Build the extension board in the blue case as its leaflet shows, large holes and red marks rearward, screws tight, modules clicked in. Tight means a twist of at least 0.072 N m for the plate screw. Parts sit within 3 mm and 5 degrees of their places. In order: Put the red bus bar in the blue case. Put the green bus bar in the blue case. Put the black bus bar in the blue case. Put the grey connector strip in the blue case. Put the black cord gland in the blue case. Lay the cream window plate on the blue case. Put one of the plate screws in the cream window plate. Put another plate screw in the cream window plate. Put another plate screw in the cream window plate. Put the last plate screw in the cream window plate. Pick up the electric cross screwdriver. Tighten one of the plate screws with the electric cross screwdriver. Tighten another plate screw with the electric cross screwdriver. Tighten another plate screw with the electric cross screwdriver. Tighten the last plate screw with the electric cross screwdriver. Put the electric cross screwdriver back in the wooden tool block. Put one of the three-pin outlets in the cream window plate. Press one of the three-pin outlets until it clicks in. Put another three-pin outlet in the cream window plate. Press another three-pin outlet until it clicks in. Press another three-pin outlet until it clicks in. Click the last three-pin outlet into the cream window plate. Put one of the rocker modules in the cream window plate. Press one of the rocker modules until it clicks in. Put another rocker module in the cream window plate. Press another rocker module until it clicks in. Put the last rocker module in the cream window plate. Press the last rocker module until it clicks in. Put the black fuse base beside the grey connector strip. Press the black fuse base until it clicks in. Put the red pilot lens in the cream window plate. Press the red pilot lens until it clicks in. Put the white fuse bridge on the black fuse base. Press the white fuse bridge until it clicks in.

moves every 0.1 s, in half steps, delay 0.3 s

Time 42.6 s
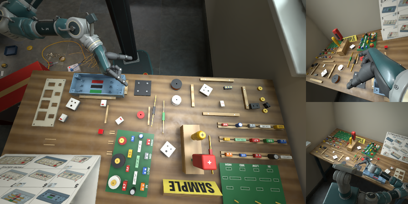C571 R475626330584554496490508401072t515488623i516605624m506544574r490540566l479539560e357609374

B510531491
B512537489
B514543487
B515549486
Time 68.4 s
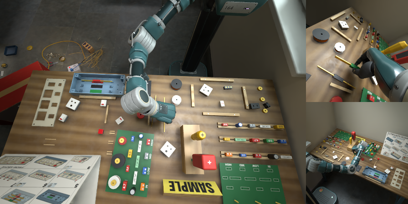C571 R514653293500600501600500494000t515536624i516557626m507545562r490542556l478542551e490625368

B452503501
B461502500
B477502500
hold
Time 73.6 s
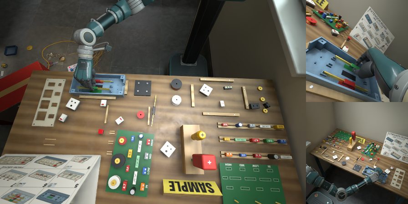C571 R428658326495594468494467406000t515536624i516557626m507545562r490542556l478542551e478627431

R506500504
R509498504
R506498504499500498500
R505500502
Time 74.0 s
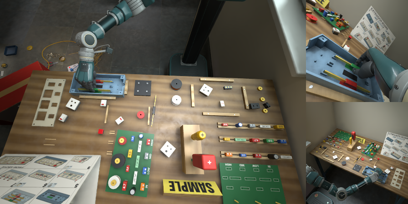C571 R428660325493594468495467406000t515536624i516557626m507545562r490542556l478542551e478628430

R503500501498500496500
R501502502500500496500
R501502502500500496500
R501502502500500496500
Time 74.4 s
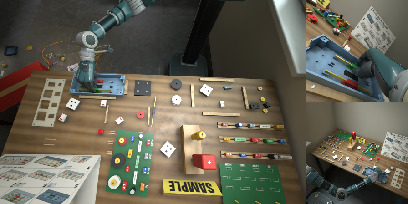C571 R429660325495594467494467406000t515536624i516557626m507545562r490542556l478542551e478628430

hold
hold
hold
Rt502509498i502491497
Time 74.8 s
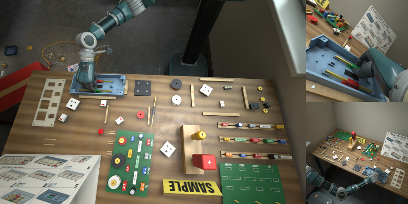C571 R428661325498594467493467406000t515536624i516557626m507545562r490542556l478542551e478628429

Rt500499500i500499500
Ri500501500
Rt500498500i499502500
Rt500498500
Rt500497500i500502500
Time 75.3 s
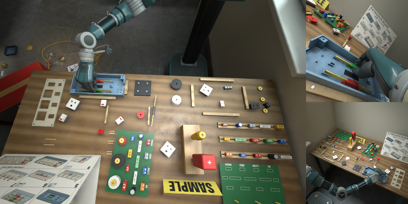C571 R428661325498594467493467406002t515534625i516558626m507545562r490542556l478542551e478628429

Rt500495500i500504499m500499504r500500503l500500502
Rt500494500r500499504l500499503
Rt500494500i499502499m500499508r500498507l501498506
Rt500494500i499503500m500500505
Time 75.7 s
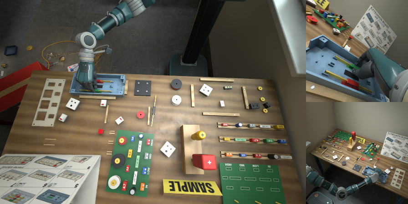C571 R428661325498594467493467406004t515534624i516561626m507545563r490542556l478542551e478628429

Rt500494501i499503501r500500504l500500503
Rt500500501i500501500m499500505r500500503l500499503
Rt501506499i501495499m499500502r500500501l500500501
Rt501512497i502490497m500500499r500500498l500500498
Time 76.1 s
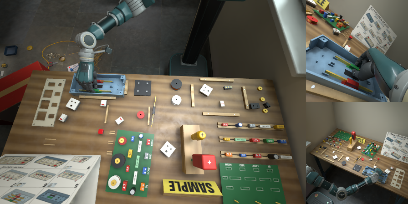C571 R428661325498594467493467406007t515531623i516561625m507544570r490540563l479540557e478628429

Rt501512496i502489496l501500497
Rt499495502i499505502m500500502r500500502l500500502
Rt499493502i498507502m500499503r500500502l500500502
Rt499492502i498508502l500500503
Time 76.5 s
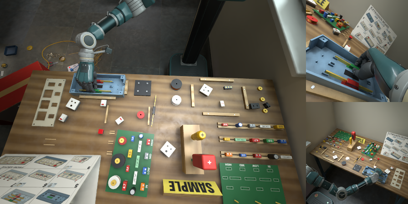C571 R428661325498594467493467406000t516536622i517557624m506544570r490541562l479539556e478628429

Rt500496501m500500501r500500501
Rt499496501
R502494504t499496501
R502490504t499495501
R503488505
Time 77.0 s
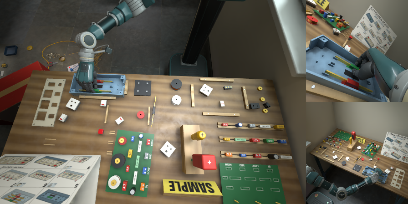C571 R428661325498594467493467406005t515533624i515562625m506543574r490541565l479539559e478628429

R503486505t501500500
R504482507t501502500i499500500
R505474509i500498500
R505458511
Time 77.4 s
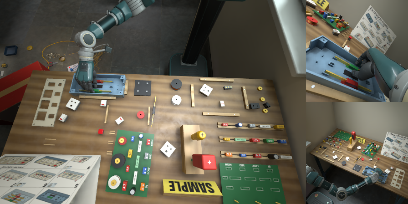C571 R428659326498595467493467406011t514528625i515565626m506543574r490541566l479539559e478628430

R513450507501494502500t500505500i501495500
R531458495503484505500t500504499i501496499
R556470482507470510500t500509497i501491497m500500499r500500499l500500499
R583474469511456512500t500503500i500497500m500500501r500500501l500499500
